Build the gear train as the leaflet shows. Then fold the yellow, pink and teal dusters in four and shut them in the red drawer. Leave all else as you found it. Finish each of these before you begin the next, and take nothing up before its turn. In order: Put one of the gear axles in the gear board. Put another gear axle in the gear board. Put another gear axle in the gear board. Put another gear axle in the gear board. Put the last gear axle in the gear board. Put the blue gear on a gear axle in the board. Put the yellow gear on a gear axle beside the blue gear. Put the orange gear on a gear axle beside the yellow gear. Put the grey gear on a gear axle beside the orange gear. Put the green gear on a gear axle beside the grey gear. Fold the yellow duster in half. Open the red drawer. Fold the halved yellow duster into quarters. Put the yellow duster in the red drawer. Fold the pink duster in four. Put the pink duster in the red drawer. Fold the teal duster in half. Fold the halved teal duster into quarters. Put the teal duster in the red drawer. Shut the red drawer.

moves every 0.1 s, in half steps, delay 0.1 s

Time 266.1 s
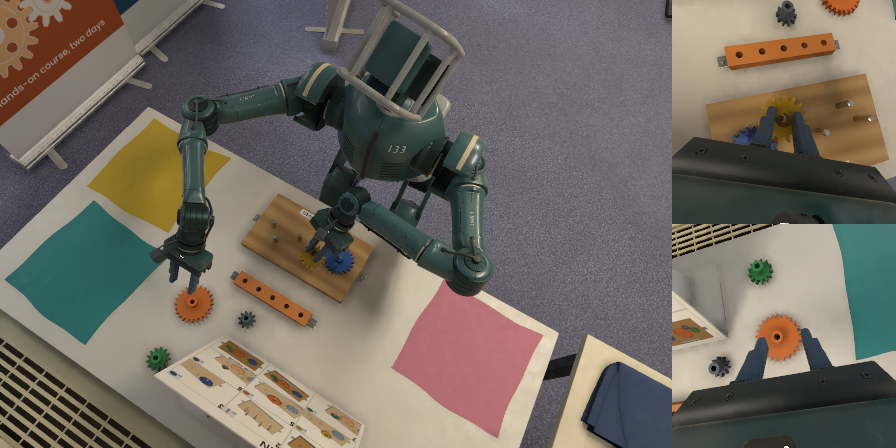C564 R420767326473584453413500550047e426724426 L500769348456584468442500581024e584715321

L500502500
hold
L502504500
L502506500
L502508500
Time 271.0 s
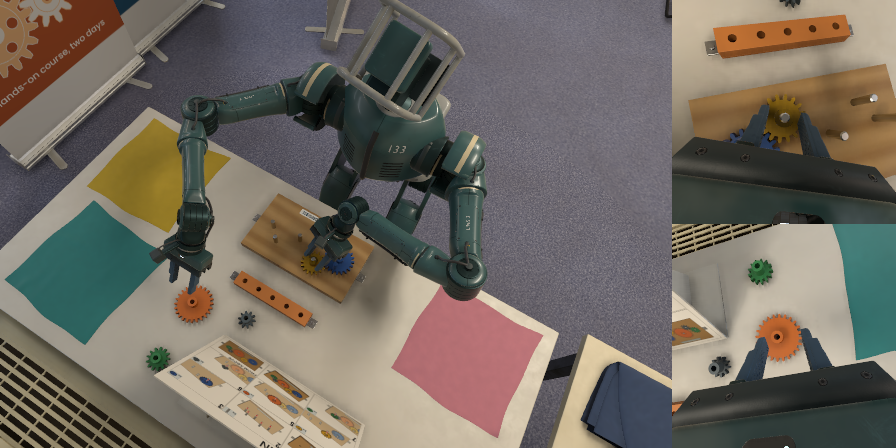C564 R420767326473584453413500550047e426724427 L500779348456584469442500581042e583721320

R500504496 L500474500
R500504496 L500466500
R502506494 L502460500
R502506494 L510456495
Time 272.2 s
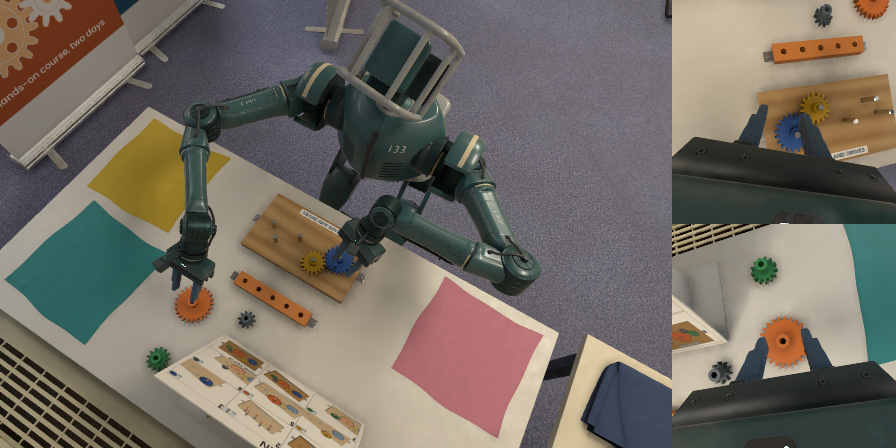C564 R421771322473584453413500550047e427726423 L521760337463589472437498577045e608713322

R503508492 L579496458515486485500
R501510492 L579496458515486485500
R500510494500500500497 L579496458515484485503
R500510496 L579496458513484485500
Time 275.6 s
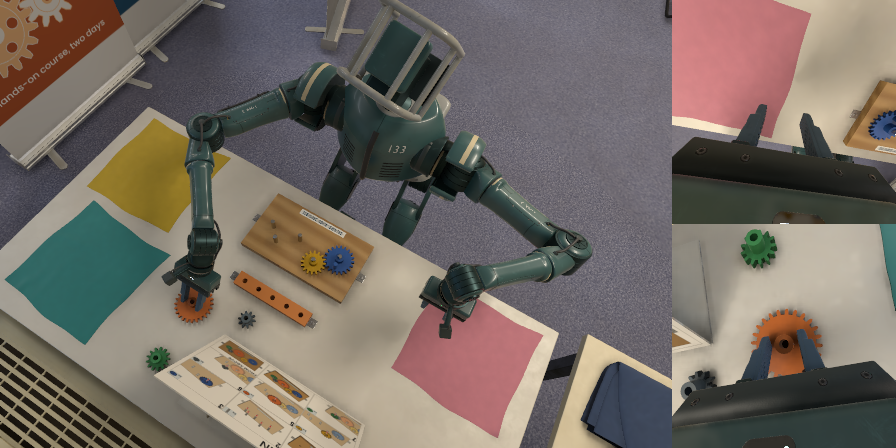C564 R422786319473584453413500550032e428733420 L576757310500600500413500550048e644720336

hold
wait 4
R500494500
R500488500
R500476500e498484502
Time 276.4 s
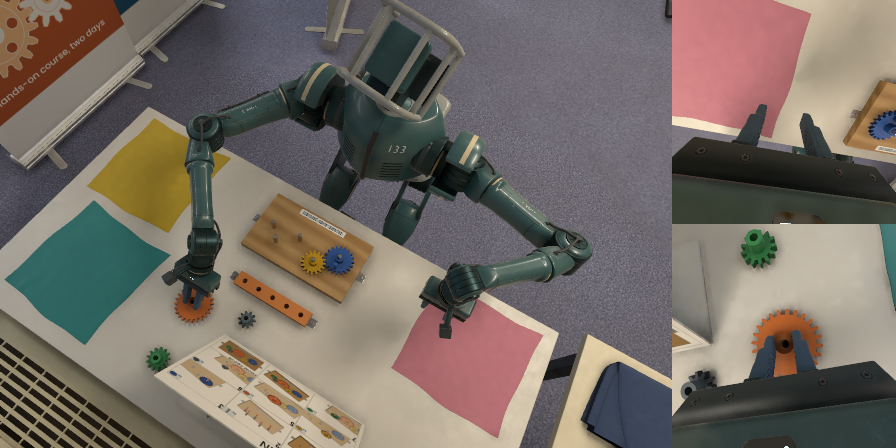C564 R422786319473584453413500550024e428733420 L576757310500600500413500550048e644720336

R502468500e500478502
R504458502
R508452507 L500500500
R515444515500498500500
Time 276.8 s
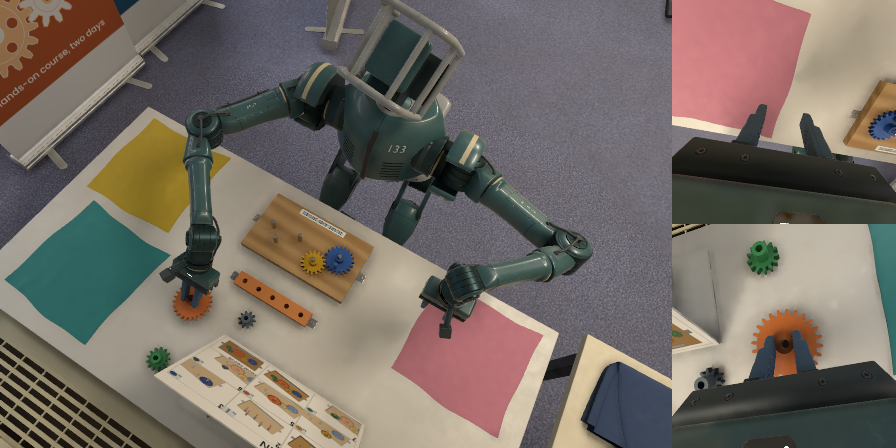C564 R422780320473584453413500550024e428729420 L576757310500600500413500550048e644720336

R526444524500494500500
R540448533500492500500
R553452538500490500500
R563466545500486500500
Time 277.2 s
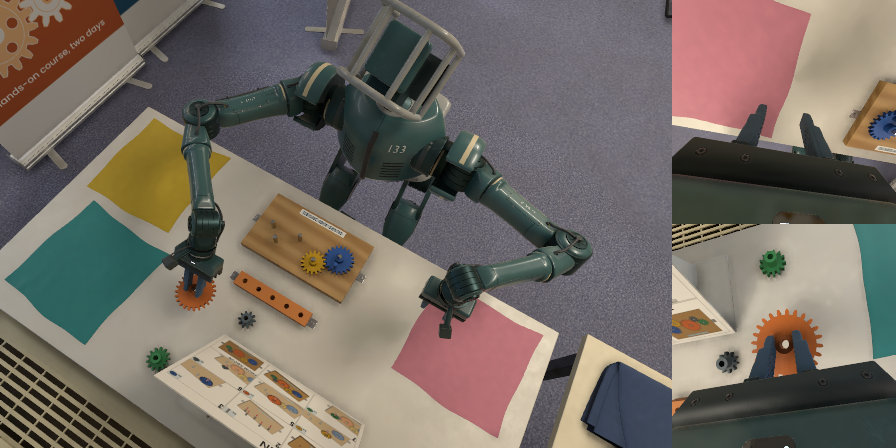C564 R427768324475584452412500547024e426724425 L576757310500600500413500550048e643720336

R571480548500484500500
R576492548500482500500
R580498548500480500500
R582500551502480500500e494492524
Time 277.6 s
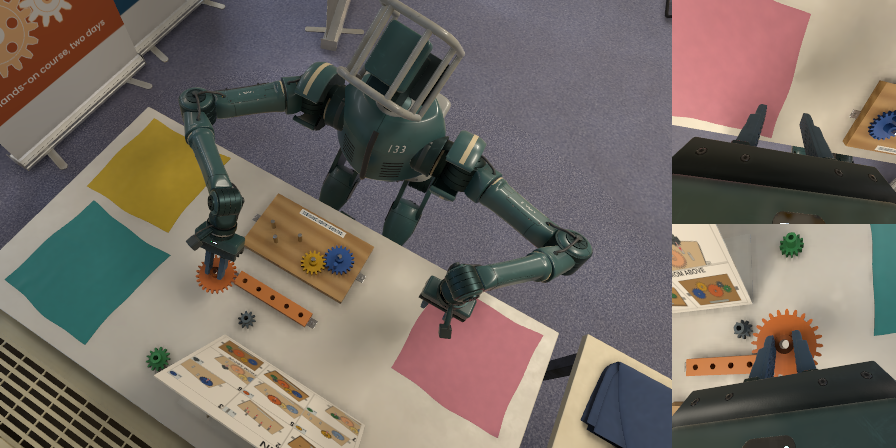C564 R442763334480584449407500537024e424722432 L576757310500600500413500550048e643720336

R582502551502480498500e494494522
R582502549500480498500e497496516
R582502549500480500500e497496512
R580500548500480500500e500494506
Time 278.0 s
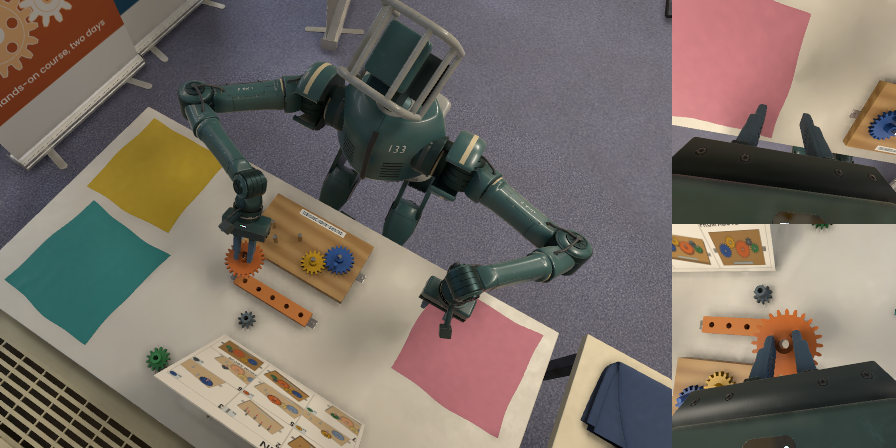C564 R459763345488584447403500523024e423721436 L576757310500600500413500550048e643720336

R580500550500478500500e502494502
R578502548500480500500
R575504546502482500500
R563506539502486498500
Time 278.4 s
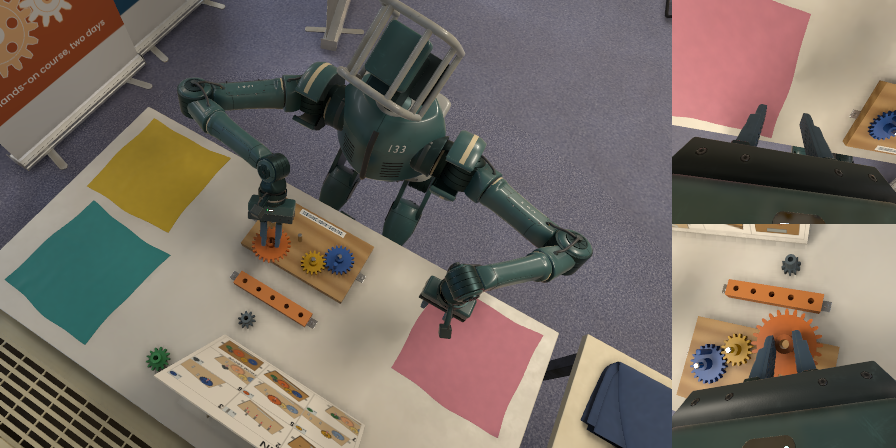C564 R475763356495584446400500508024e423720437 L576757310500600500413500550048e643720336

R552510532500490498500
R538516523
R531518518
R525516514
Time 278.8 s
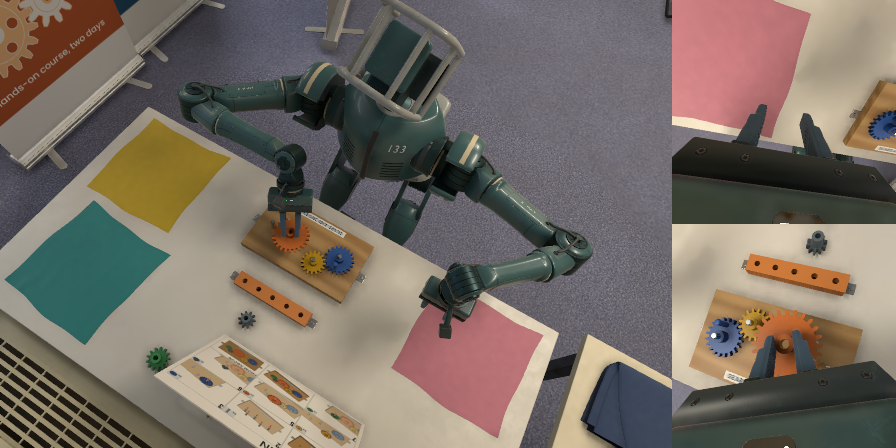C564 R486765363500584446400500501024e423720434 L576757310500600500413500550048e643720336

R519512512
R513510509
R508506505
R504504502
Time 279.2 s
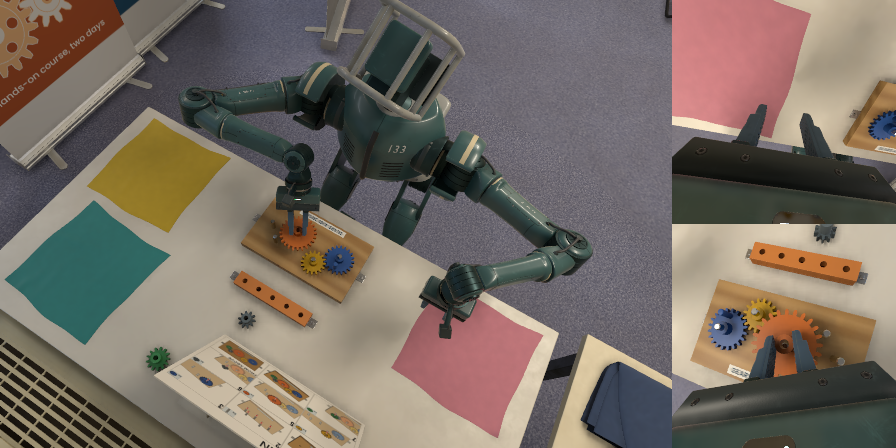C564 R491768366500584446400500501024e424721431 L576757310500600500413500550048e643720336

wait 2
R500498500
hold
R500500500
R500502500500502500500e502492498
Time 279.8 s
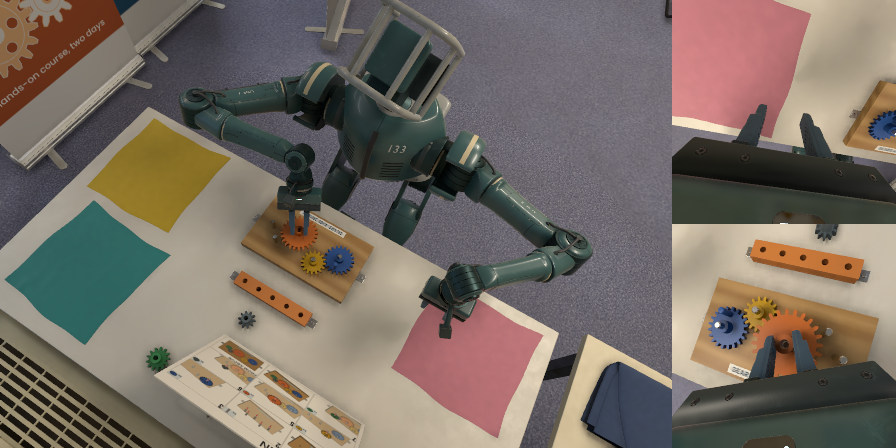C564 R491769366500584446400500501024e424721430 L576757310500600500413500550048e643720336

R502504500500504500500
R502504500500504502500
R502506500500504502500
R500508500
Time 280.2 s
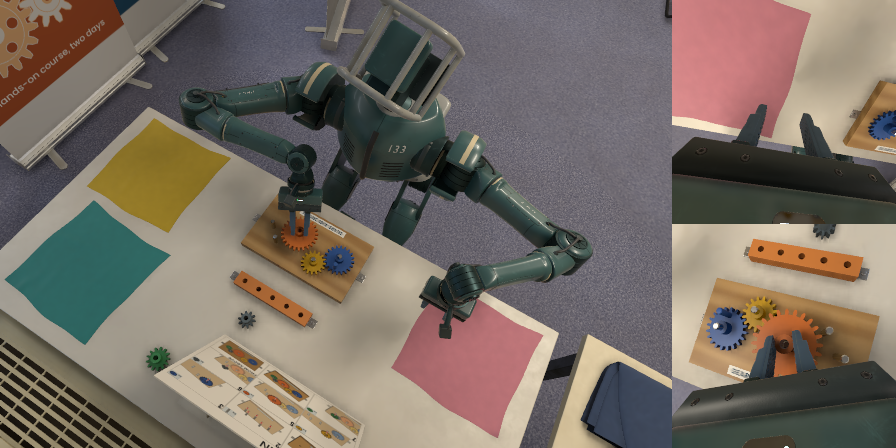C564 R491770366498584446400500503024e425721429 L576757310500600500413500550048e644720336

R500510500
R500510502
R500510500
R500510500
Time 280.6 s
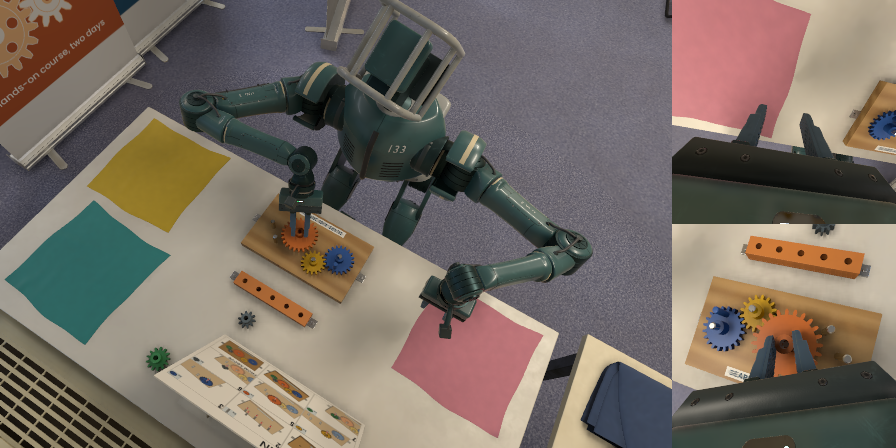C564 R492772366498584446400500504024e425722428 L576757310500600500413500550048e643720336

R500508500
R500504500
hold
hold
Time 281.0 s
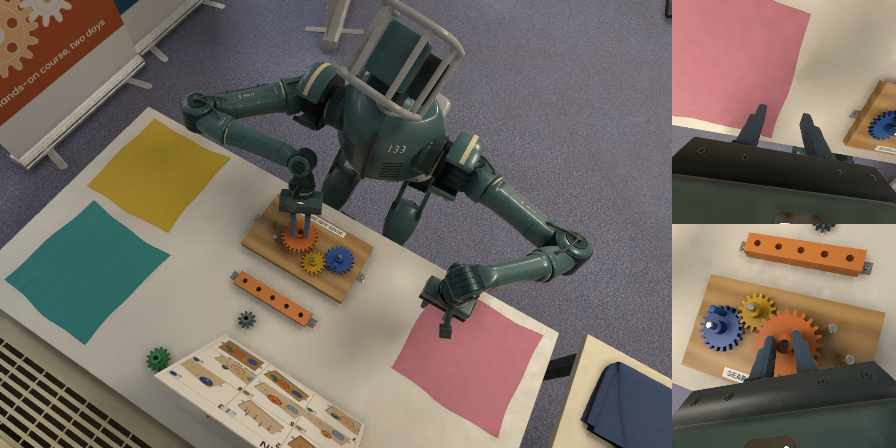C564 R492773366498584446400500504024e425723428 L576757310500600500413500550048e643720336

R500502500
R500506500
R500512500
R500516500
R500516500
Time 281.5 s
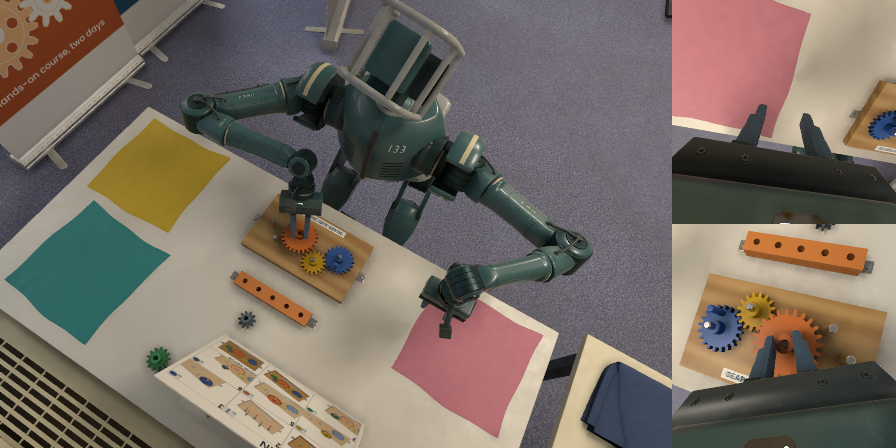C564 R492775366498584446400500504024e425724428 L576757310500600500413500550048e643720336

R500514500
R500512500
R500510500
R500508500
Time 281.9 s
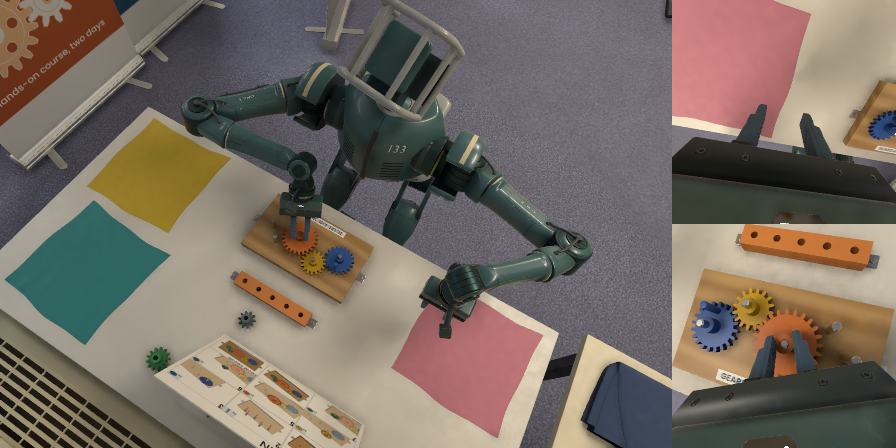C564 R492778366498584446400500504024e425726428 L576757310500600500413500550048e643720336

R498512500
R498514500
R498516498
R498520498
